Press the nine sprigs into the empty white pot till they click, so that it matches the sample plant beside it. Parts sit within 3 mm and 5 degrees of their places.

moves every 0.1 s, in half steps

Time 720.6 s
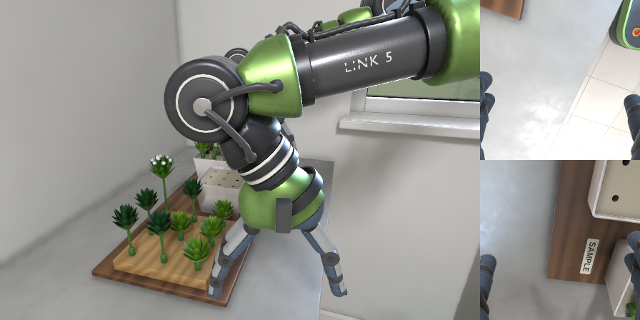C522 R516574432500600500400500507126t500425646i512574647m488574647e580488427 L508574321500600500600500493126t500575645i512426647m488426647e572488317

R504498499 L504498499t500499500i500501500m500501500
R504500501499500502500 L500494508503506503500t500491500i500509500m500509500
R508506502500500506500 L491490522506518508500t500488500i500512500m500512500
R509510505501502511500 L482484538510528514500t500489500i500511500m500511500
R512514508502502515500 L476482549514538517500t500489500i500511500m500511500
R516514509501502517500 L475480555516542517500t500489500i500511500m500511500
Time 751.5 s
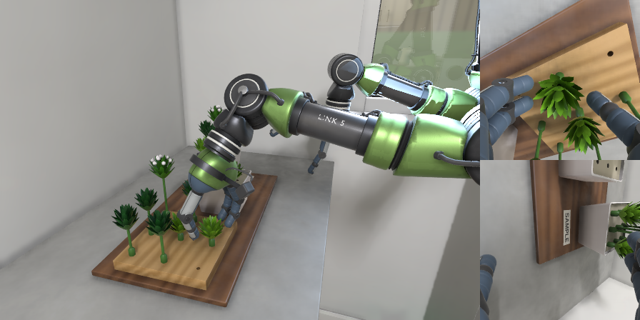C522 R535574439431572511429430512126t500425646i512574647m488574647e644542420 L484585369491599511425500434053t500536646i512466647m488465647e579535334

hold
hold
Lt500490500i500508500m500508500
Lt500492501i500505501m500506501
Lt500492501i500505501m500506501
Lt500492501i500505501m500506501
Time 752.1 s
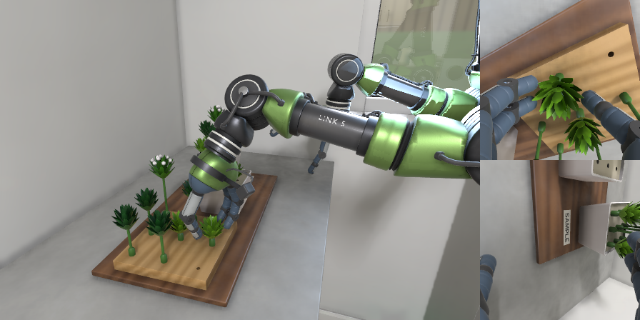C522 R535574439431572511429430512126t500425646i512574647m488574647e644542420 L484585369491599511425500434042t500529647i512470648m488470649e579535334

Lt500491500i500506501m500507500
Lt500491499i500507500
Lm500507499
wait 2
L503466499
L503430499
L500390500
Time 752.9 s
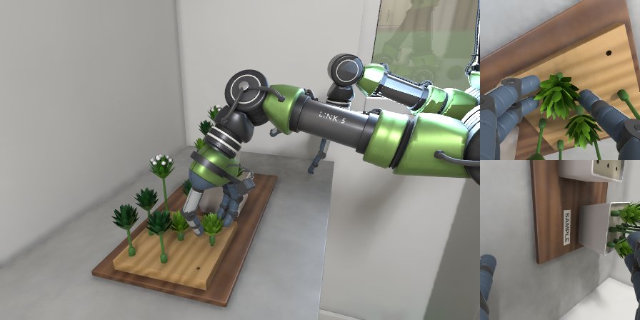C522 R535574439431572511429430512126t500425646i512574647m488574647e644542420 L484581369491599511424500434038t500527648i512472649m488471649e579535334

L501368504
L502368521500506500500
L500380546500512500500
L500410582498522499500
L499438613498530499500
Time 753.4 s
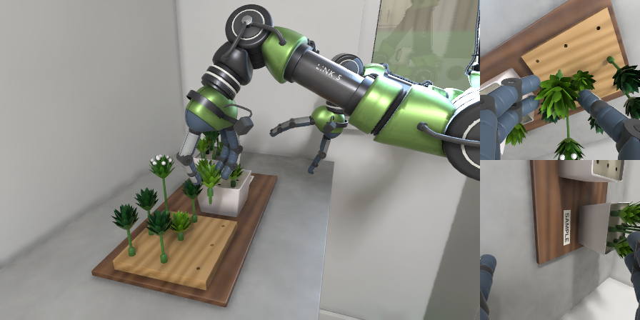C522 R535574439431572511429430512126t500425646i512574647m488574647e644542420 L484558375491599511421500438037t500526647i512472649m488472649e574531338

L499462634501536498500
L498472644501540498500
L497478646500540500500
L499478646502540501500
L499478646502540501500
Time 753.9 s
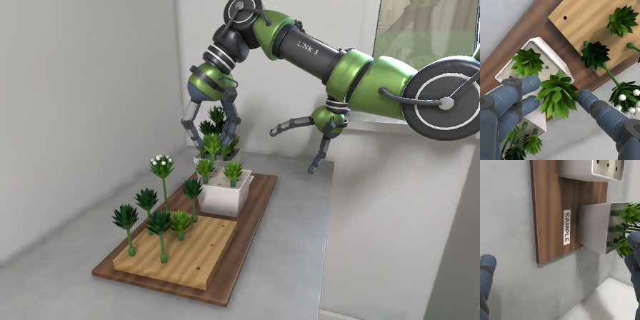C522 R535574439431572511429430512126t500425646i512574647m488574647e644542420 L483552405495599512407500462037t500526647i512472649m488472649e567520354

L498484642502538501500
L498512621502532501500
L501544590502524501500
L502566553502516501500
L503572524
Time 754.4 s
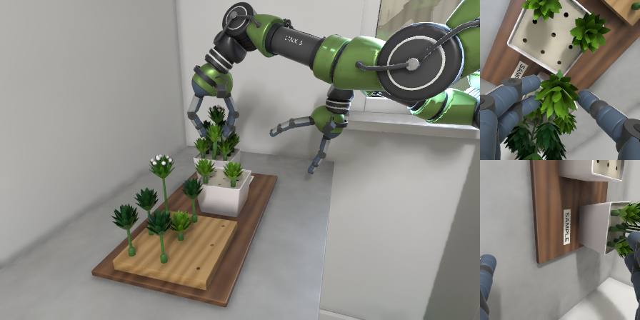C522 R535574439431572511429430512126t500425646i512574647m488574647e644542420 L483556424498599513402500480037t500526647i512472649m488472649e564513362

L502554507
hold
hold
hold
hold
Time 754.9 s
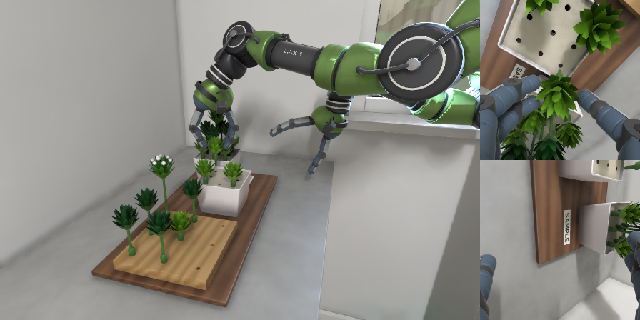C522 R535574439431572511429430512126t500425646i512574647m488574647e644542420 L483563426498599514402500481037t500526647i512472649m488472649e564513362

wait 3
L501498496
hold
hold
L501510496
L501520496
L501528496
L501530496
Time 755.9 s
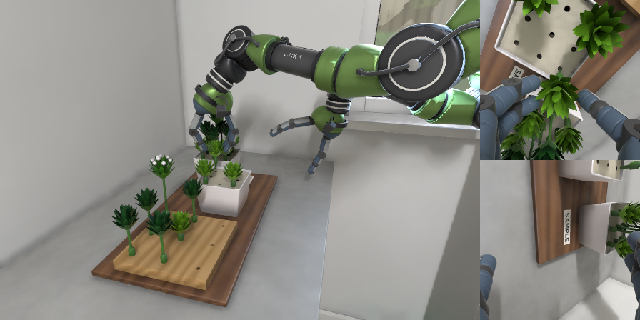C522 R535574439431572511429430512126t500425646i512574647m488574647e644542420 L483566425498599514402500481037t500526647i512472649m488472649e564513362

L501528496
L503528497
L503518499
L503510499
hold
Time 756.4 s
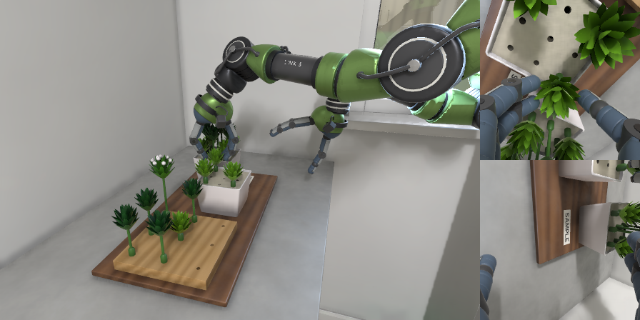C522 R535574439431572511429430512126t500425646i512574647m488574647e644542420 L483571425498599514402500481037t500526647i512472649m488472649e564513362

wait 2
Lt500496499i500503499m500503499
Lt500499500i500501500m500501500
Lt500501500i500499500m500499500
Lt500502500i500498500m500498500
Lt500503499i500497499m500497499
Lt500506499i500494499m500495499
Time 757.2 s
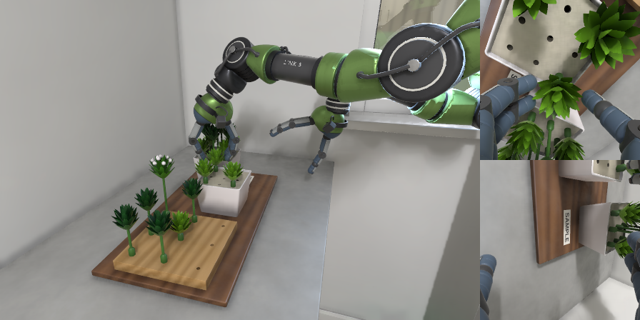C522 R535574439431572511429430512126t500425646i512574647m488574647e644542420 L482571425498599514402500481047t500531647i512468649m488467649e564513362

Lt500507498i500495498m500494498
Lt500504499i500498499m500498499
Lt500501499i500501499m500501499
Lt500499499
L503482497
L503454497t500499500m500501500
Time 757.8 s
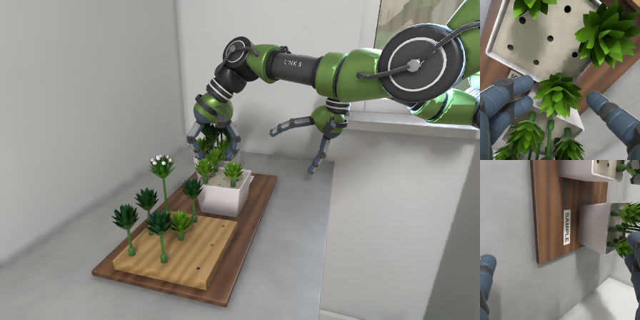C522 R535574439431572511429430512126t500425646i512574647m488574647e644542420 L483570425498599514402500481053t500535645i512466647m488465647e564513362

L520440502
L554446508
L567468512
L554490508
L530506503
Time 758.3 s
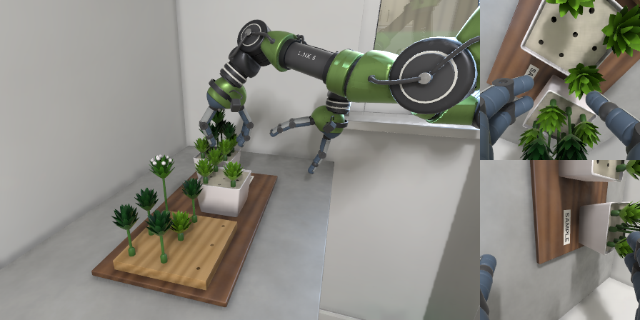C522 R535574439431572511429430512126t500425646i512574647m488574647e644542420 L491562427497599514402500481052t500535646i512466647m488466647e569517361

L513518500
L505526497
L505532497
L509542497
L511552497t500501500
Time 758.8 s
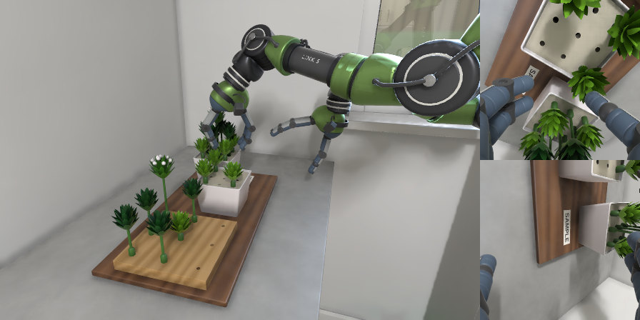C522 R536574439431571511430430512126t500425646i512574647m488574647e644542420 L491564427495599514402497481052t500534645i512466647m488466647e570518361

L511556497
hold
L509550497t500500502
Lt500500503
hold
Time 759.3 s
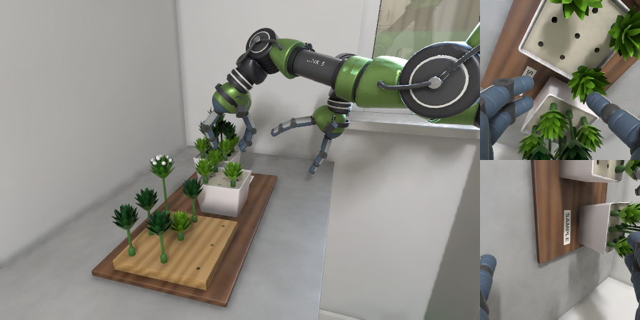C522 R536574439431571512430430512126t500425646i512574647m488574647e644542420 L491565427491599514402494481052t500535643i512466647m488466647e572519361

Lt500500504
hold
L506532495
L499502496
L490480484t500499503
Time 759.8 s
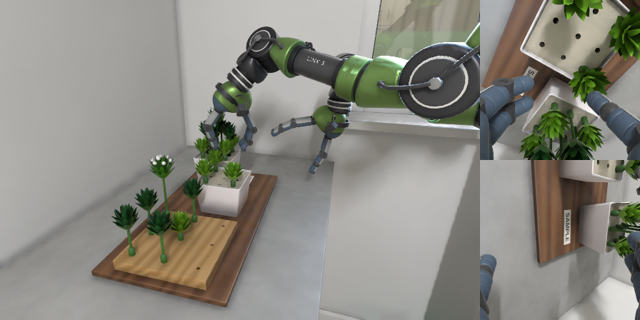C522 R536574439431571512430430512126t500425646i512574647m488574647e644542420 L492564427493599513402495481053t500535646i512466647m488466647e572519361

L482468465
L470466434
L461474402t500500499
L456488380t500500498
L450498370
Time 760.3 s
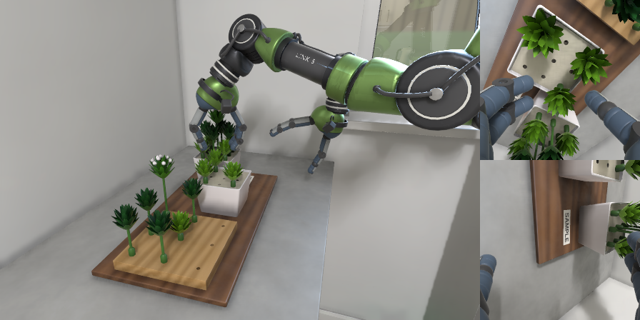C522 R535574439431572511429430512126t500425646i512574647m488574647e644542420 L485560412497599514402500481051t500534646i512466647m488466647e569521355

L447504366
L445506368
L445506366
L445506366
L450518371
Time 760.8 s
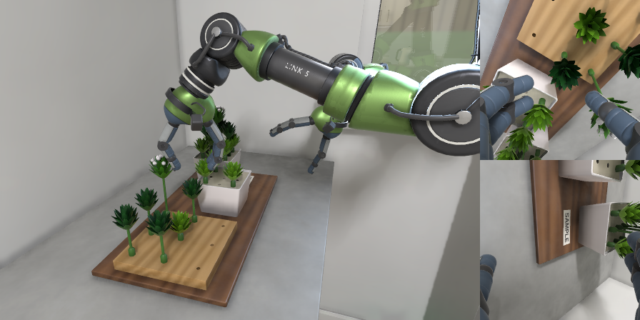C522 R535574439431572511429430512126t500425646i512574647m488574647e644542420 L474562387498599514402501481052t500534646i512466647m488466647e566525343

L456536386
L468556415
L480568448
L493560477
L499538491
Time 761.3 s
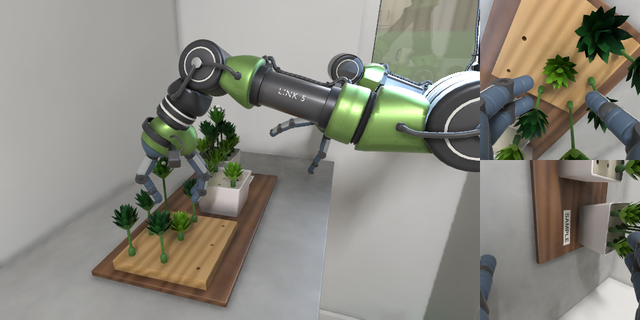C522 R535574439431572511429430512126t500425646i512574647m488574647e644542420 L468572374498599514402501481052t500534646i512466647m488466647e565527336

hold
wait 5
L502500501
hold
L502500501
hold
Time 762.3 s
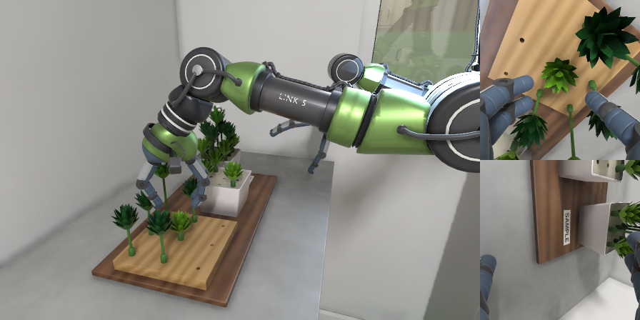C522 R535574439431572511429430512126t500425646i512574647m488574647e644542420 L468574374498599514402500481052t500534646i512466647m488466647e566527335

L502498501
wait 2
L503526499t500502500i500499500m500499500
L504554499
L504568499
L504562499
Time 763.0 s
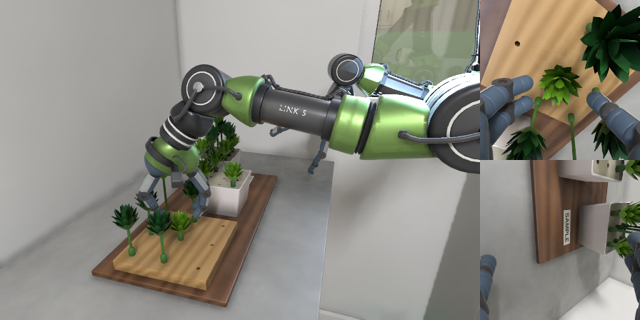C522 R535574439431572511429430512126t500425646i512574647m488574647e644542420 L468581374498599514402500481054t500536646i512465647m488465647e566528335

L503540499
L503522499
hold
hold
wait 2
Lt500492501i500507501m500506501
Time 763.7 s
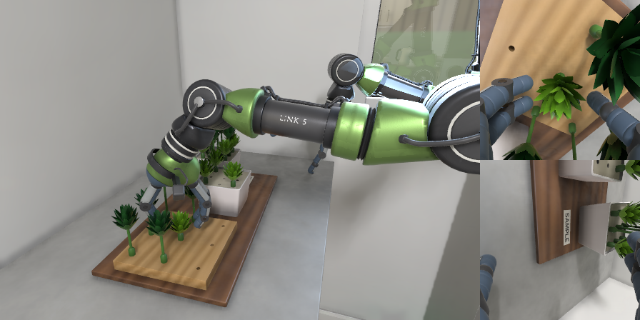C522 R535574439431572511429430512126t500425646i512574647m488574647e644542420 L468585374498599514402500481054t500536646i512465647m488465647e566528335

Li500506501
Lt500491501i500506501m500506501
Lt500490500i500507500m500507500
Lt500489499i500508500m500508500
Li500508499m500508499
hold
Lt500492498
hold
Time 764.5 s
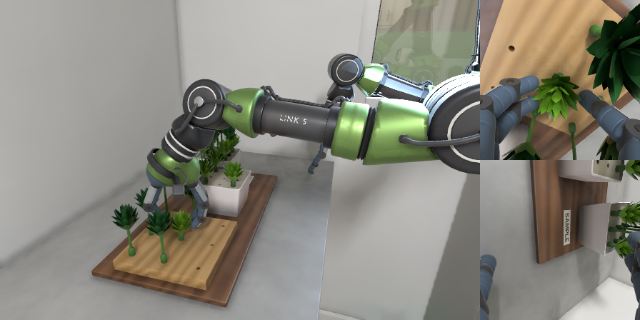C522 R535574439431572511429430512126t500425646i512574647m488574647e644542420 L468585374498599514402500481039t500527648i512471649m488471649e566528335

Li499507499m501507499
hold
hold
L503464499
L503428499
L500388500
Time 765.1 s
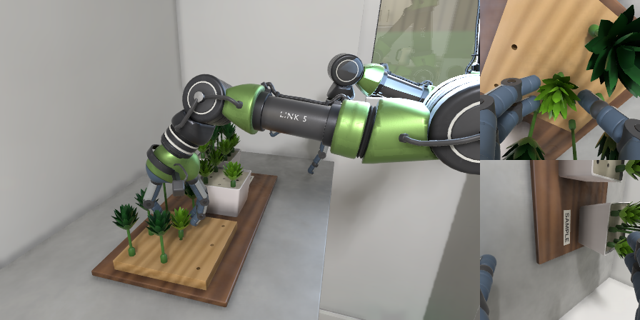C522 R535574439431572511429430512126t500425646i512574647m488574647e644542420 L468581374498599514402500481037t500526647i512472649m488472649e566528335

L502368501
L509358511
L520362525
L539392556
L558428585
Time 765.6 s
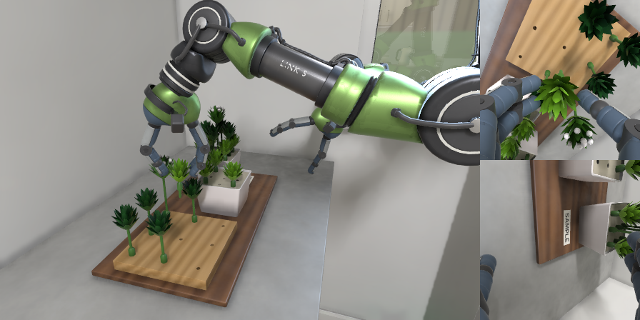C522 R535574439431572511429430512126t500425646i512574647m488574647e644542420 L470556377497599514402500481037t500526647i512473649m488473648e564526338

L573460608
L580476619
L584484622
L583488624
L584488622
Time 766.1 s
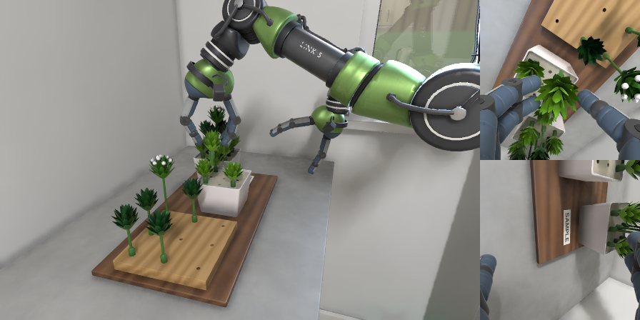C522 R535574439431572511429430512126t500425646i512574647m488574647e644542420 L485551400497599513402500481036t500526647i512473649m488473648e569525348

L582494622
L574520607
L559550585
L540570552
L521574525
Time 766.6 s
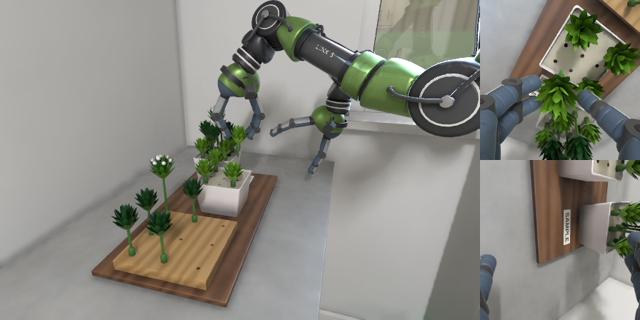C522 R535574439431572511429430512126t500425646i512574647m488574647e644542420 L498556420497599513402500481036t500526647i512473649m488473648e575524356

L510556507
hold
hold
hold
hold
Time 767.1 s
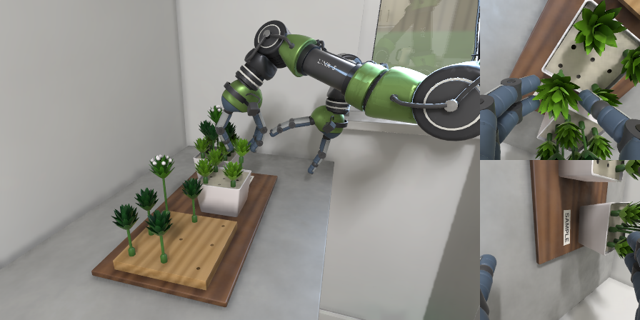C522 R535574439431572511429430512126t500425646i512574647m488574647e644542420 L499563421498599514402500481039t500528647i512471649m488472649e576525355

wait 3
L501498496
hold
L501498496
hold
hold
L503510499
L503522499
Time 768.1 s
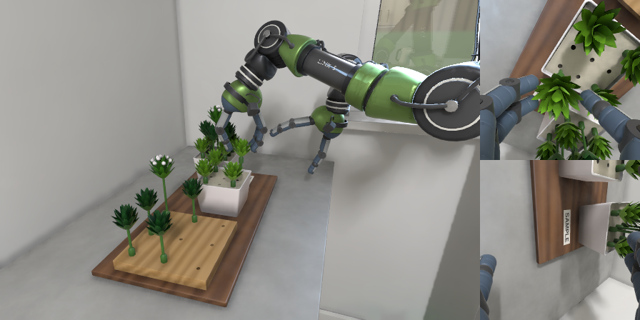C522 R535574439431572511429430512126t500425646i512574647m488574647e644542420 L499563421498599514402500481041t500529647i512470649m488471649e576525355

L503530499
L503530499
L503530497
L503528497
hold
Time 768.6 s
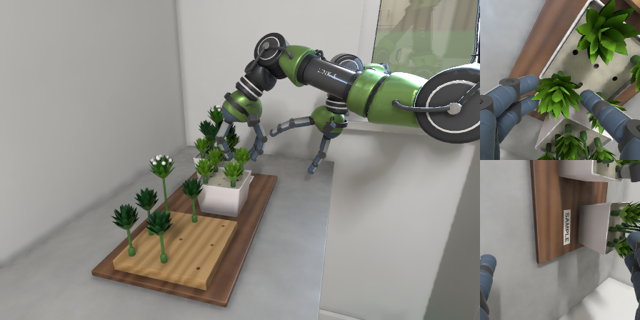C522 R535574439431572511429430512126t500425646i512574647m488574647e644542420 L499569421498599514402500481041t500529647i512470649m488471649e577526354

L503510499
hold
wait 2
Lt500493499i500506499m500506499
L501498496t500498500i500502500m500502500
Lt500501500i500499500m500499500
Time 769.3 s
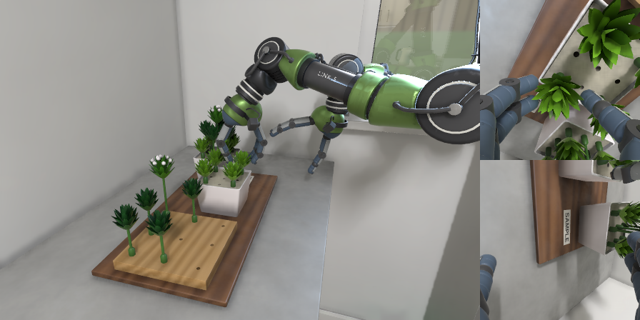C522 R535574439431572511429430512126t500425646i512574647m488574647e644542420 L499571421498599514402500481043t500530648i512470649m488470649e577526354

Lt500502500i500498500m500498500
Lt500503499i500496499m500496499
Lt500504499i500496499m500496499
Lt500506499i500495499m500495499
Lt500504499i500498499m500497499
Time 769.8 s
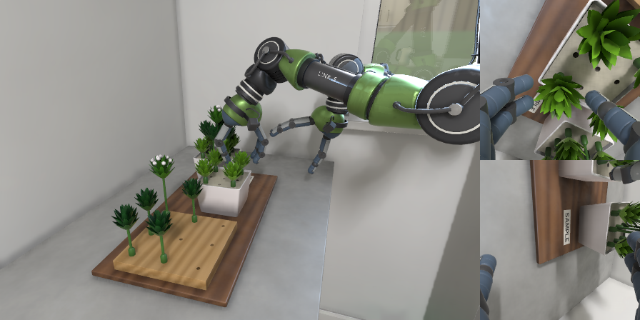C522 R535574439431572511429430512126t500425646i512574647m488574647e644542420 L499571421498599514402500481054t500536647i512465648m488465648e577526354

Lt500501499i500500499m500500499
Lt500499499i500502499m500501499
L503494499
L503468499i500501499m500501499
L508444500
L536440505
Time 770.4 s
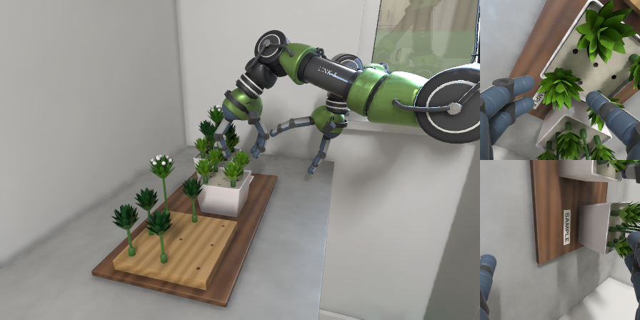C522 R535574439431572511429430512126t500425646i512574647m488574647e644542420 L499566421497599514402500481052t500535646i512467647m488467646e577526355

L562456511
L560480508
L541498504
L518512501
L507522498
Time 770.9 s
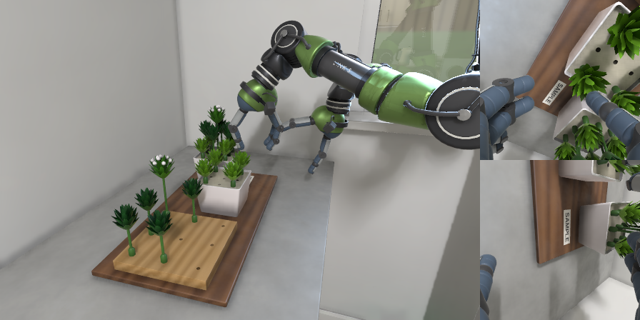C522 R535574439431572511429430512126t500425646i512574647m488574647e644542420 L508564422497599514402500481052t500535646i512466646m488467646e581528354

L504528499
L507536498
L509546499
L509554497t500500501
L508554496
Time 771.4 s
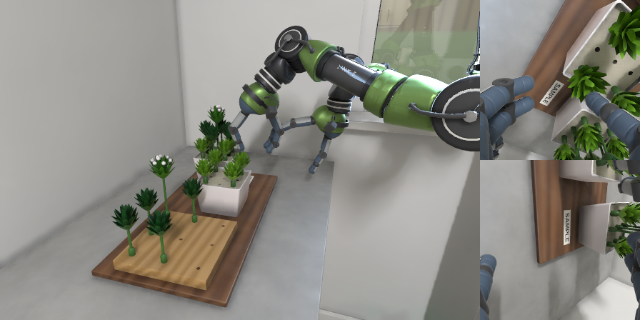C522 R536573439431571512430430512126t500425646i512574647m488574647e644542420 L508565422493599514402496481051t500534644i512466646m488467646e582529354

L508552496499500491500
hold
Lt500500503
hold
hold
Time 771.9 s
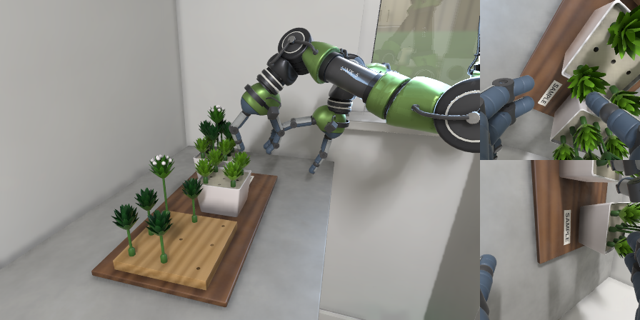C522 R536574439431571512430430512126t500425646i512574647m488574647e644542420 L508565422490599514402493480051t500534644i512466646m488467646e583529354

L503516497
L496488492t500500504
L479472479500498485500
L460466460502496488500
L436470436502490492500
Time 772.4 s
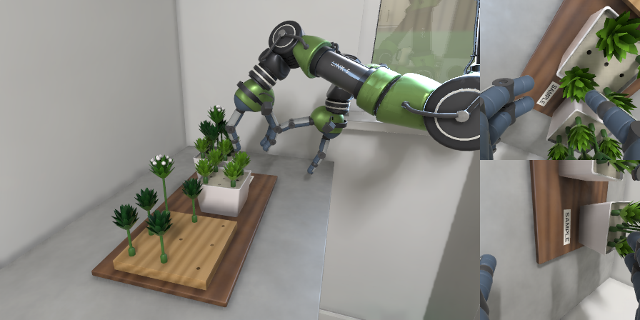C522 R535574439431572511429430512126t500425646i512574647m488574647e644543421 L504562420496599513402499479051t500535648i512466646m488467646e581528354

L419482416501488496500t500500498
L408496405501486498500
L401504400500484500500
L397508399500484500500
L399508400500484500500
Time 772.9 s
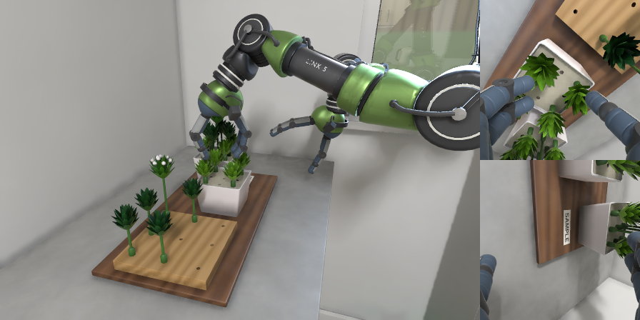C522 R535574439431572511429430512126t500425646i512574647m488574647e644542420 L486562402496599513405500470051t500534646i512466646m488467646e572526349

L407508408499486502500
L422506420499488502500
L448502444
hold
hold
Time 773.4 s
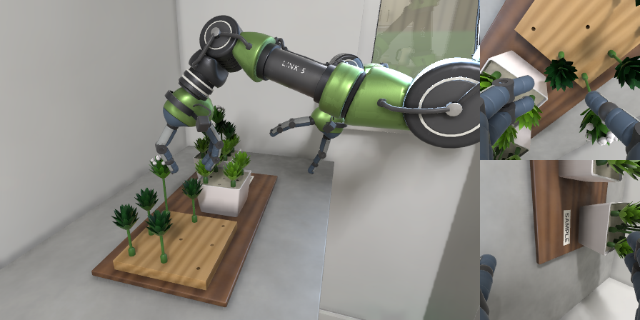C522 R535574439431572511429430512126t500425646i512574647m488574647e644542420 L473563390495599513407500464051t500535646i512466646m488467646e565523345

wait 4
L503500499
hold
hold
L502528501
L504554501
